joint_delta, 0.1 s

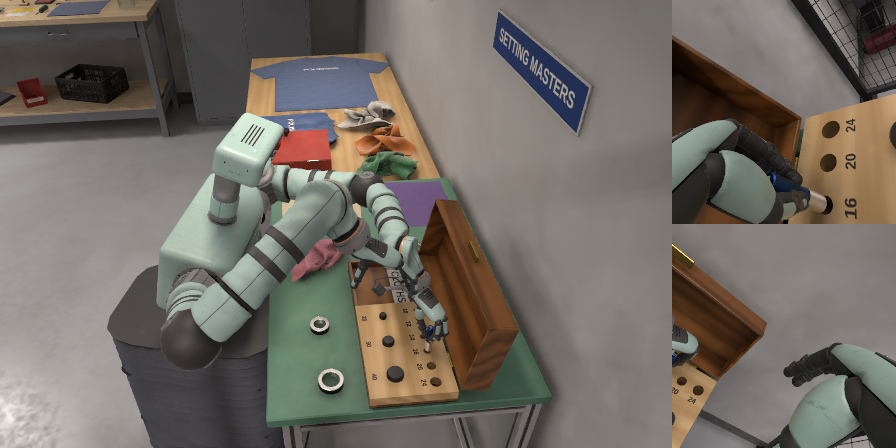R joints 150 88 -89 100 -114 110 -172, 496 -274 1198, 0 0 -100, 100 0 0, 81, tips 13 -10 103, 18 89 104, 3 90 105. L joints 111 22 -72 73 90 -77 69, 596 -141 937, 1 -2 -100, -83 55 -2, 6, tips 13 -29 104, 18 -46 105, 4 -49 105. Torso joints 139. Base. Camera 539 -955 1847, -14 79 -60, 99 16 -2

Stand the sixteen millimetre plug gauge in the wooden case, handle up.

L496500498502495503502494t502481492i499511496m500510495 B500500500
